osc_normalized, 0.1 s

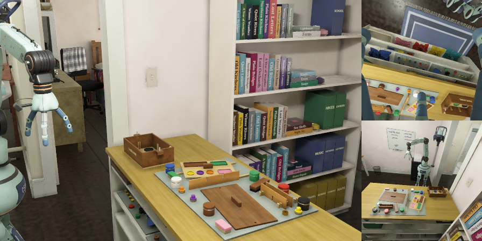R 252 -319 1185, 0 0 -100, 0 100 0, 142, tips 0 -82 147, 71 41 147, -71 41 147. Base. Camera 407 -1618 1586, 23 93 -28, 97 -24 -1

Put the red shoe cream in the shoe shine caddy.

[0.000, 0.000, 0.000, 0.000, 0.000, 0.000, -1.00, 0.000, 0.000, 0.000, 0.000, 0.000, 0.000, 0.000, 0.000, 0.000, -0.007, -0.023, 0.013]
